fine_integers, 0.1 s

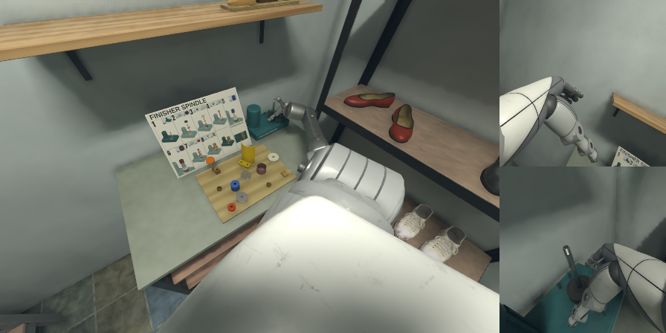R 530 -866 72, 71 3 -71, 5 -100 0, 72, tips 9 -9 133, 16 112 134, 7 47 79, -11 44 70. L 505 106 562, 48 -77 -43, -88 -42 -23, 104, tips 9 10 133, 25 -112 135, 6 -113 135, -11 -113 131. Base. Head -53 50. Camera 101 -63 673, 38 -51 -77, -80 -60 0
53004,-86563,7244,-28884,-756,-11942,7203,894,-864,13347,1579,11196,13428,684,4721,7950,-1106,4350,7025,50474,10625,56152,19043,-13969,13902,10370,877,989,13310,2492,-11246,13484,647,-11254,13532,-1140,-11326,13128,0,0,0,-9212,8800

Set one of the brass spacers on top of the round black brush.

52946,-86551,7513,-28886,-754,-11938,7262,952,-773,13313,1632,11056,13483,685,4722,7965,-1110,4324,7139,50484,10640,56145,19032,-13963,13918,10370,878,986,13311,2493,-11248,13484,647,-11251,13532,-1141,-11326,13128,-27,-3,1,-9205,8796
